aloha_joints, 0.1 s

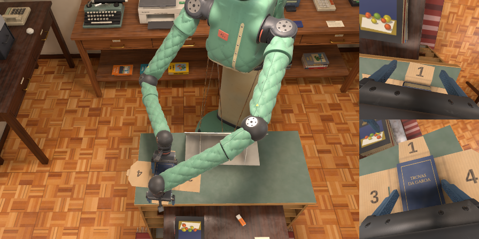R joints 37 22 -50 95 -151 75 24, 842 -12 895, 45 21 -87, 43 -90 0, 110. L joints 82 15 -107 53 -85 70 65, 997 77 922, 0 0 -100, 43 -90 0, 110. Torso joints 848. Base. Camera 1408 502 2451, -48 -33 -82, -53 85 -3
[1.425, 0.253, -1.864, 0.923, -1.487, 1.215, 1.126, 1.00, 0.644, 0.376, -0.873, 1.652, -2.631, 1.309, 0.419, 1.00, 0.848, 0.000, 0.000, 0.000]

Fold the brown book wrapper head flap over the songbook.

[1.425, 0.254, -1.864, 0.925, -1.487, 1.216, 1.128, 0.64, 0.631, 0.387, -0.874, 1.663, -2.634, 1.301, 0.421, 1.00, 0.848, 0.000, 0.000, 0.000]
